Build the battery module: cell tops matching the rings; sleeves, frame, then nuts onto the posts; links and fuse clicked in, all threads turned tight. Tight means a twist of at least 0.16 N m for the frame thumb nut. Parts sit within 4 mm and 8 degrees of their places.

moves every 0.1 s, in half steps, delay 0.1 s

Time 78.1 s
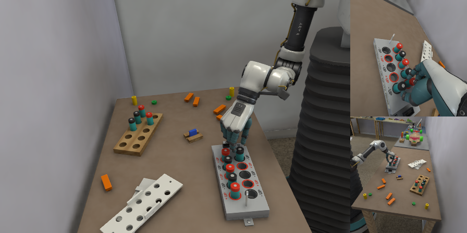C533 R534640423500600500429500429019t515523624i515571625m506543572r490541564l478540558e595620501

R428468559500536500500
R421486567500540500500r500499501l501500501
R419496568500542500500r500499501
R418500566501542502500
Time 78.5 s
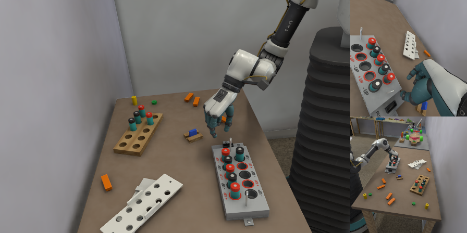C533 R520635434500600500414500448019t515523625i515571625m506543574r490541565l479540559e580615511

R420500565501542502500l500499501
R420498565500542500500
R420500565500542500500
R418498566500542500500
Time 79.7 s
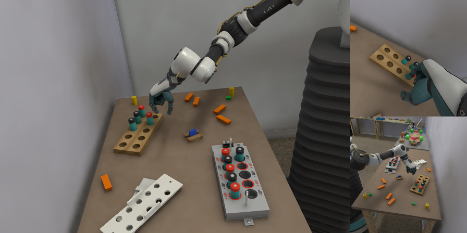C533 R471636474501600500405501531019t515523625i515571625m506543574r490540566l479539560e548587530

R430506558501538502500
R449512544502528499500
R469514527502516499500
R488510510501508502500
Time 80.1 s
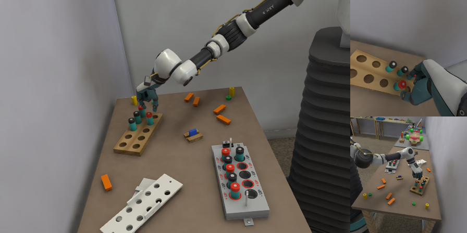C533 R459639485501600500414501551019t515523625i515571625m506543574r490540566l479539560e546587523

R499502503
R504498499501500502500
hold
R502496499
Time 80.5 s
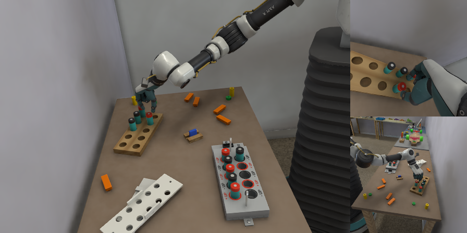C533 R457640486500600500415500553019t515523625i515571625m506543574r490540566l479539560e546589520

hold
hold
hold
R503494501
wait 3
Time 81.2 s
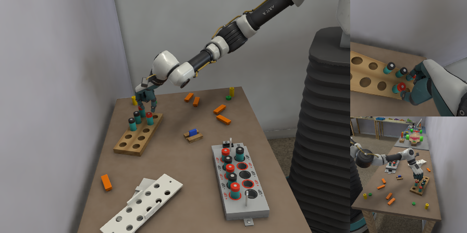C533 R457639486500600500415500553019t515523625i515571625m506543574r490540566l479539560e546588521

R503510497
R505524496
R505534496
R504532499
R502520499
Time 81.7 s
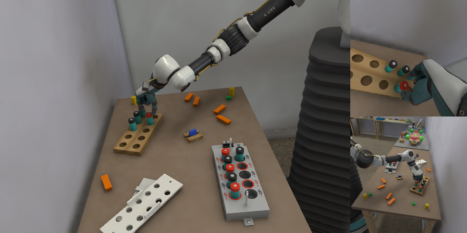C533 R458644485500600500415500553019t515523625i515571625m506543574r490540566l479539560e547591518

hold
R502496499
Rt500506500i500496500
hold
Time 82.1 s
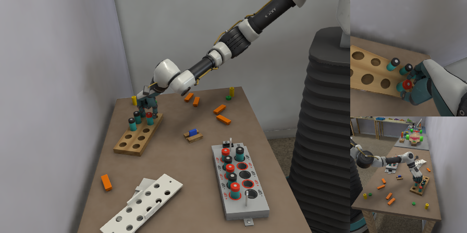C533 R458647485500600500415500553019t515523625i515571625m506543574r490540566l479539560e548592517

R502498499t500506500i500495500
Rt500505500i500495500
Rt500505500i500495500
Rt500502499i500498499
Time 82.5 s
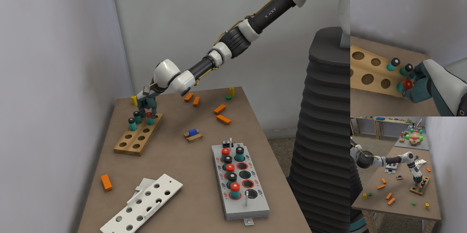C533 R457647485500600500415500553010t515529625i515567626m506543574r490540566l479539560e548592516

Rt501508498i501493498m500500498r500500498l500501498
Rt501513495i502488496m500500497r500500497l501500497
Rt501514495i502486496
Rt501514496i502486496m500500497r500500497l501501497
Rm500500497r500500497l501501497
Rm500500497
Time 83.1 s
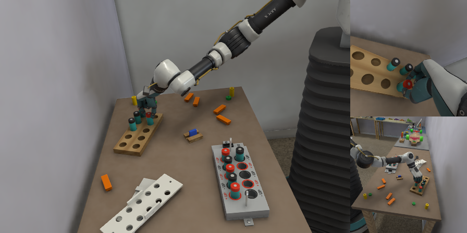C533 R457647485500600500415500553009t515531624i516566625m506543571r490540563l479539557e548592516

Rm500500497r500500497l500500498
hold
R503488501m500500497r500501497l500500498
R503474501
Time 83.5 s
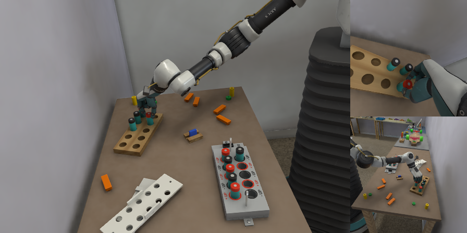C533 R457647485500600500415500553009t515531624i516566625m506543567r491540559l479540554e548592516

R507450496500498500500m500500497l500501498
R515428487500494500500m500501498r499501498
R533418473500484500500
R556428451500474500500
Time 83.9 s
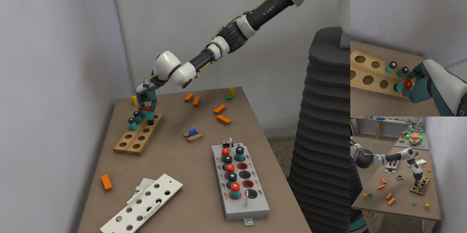C533 R459637484500600500414500551009t515531624i516566625m506544564r490541557l479541552e546589521

R577446433499464498500m500501499r500502499l500501499
R587466424499458498500
R588478421499456498500
R588484420499456498500
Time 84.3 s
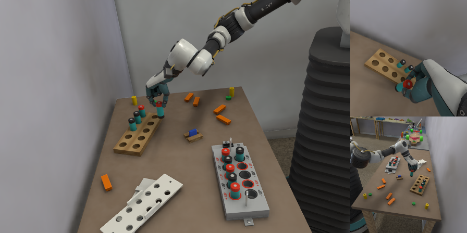C533 R473628471500600500404500528009t515531624i516566625m506545563r490543556l478542551e545582530

R588486420499458498500
R588486420500458500500
R588486421500458500500
R586484422500458500500
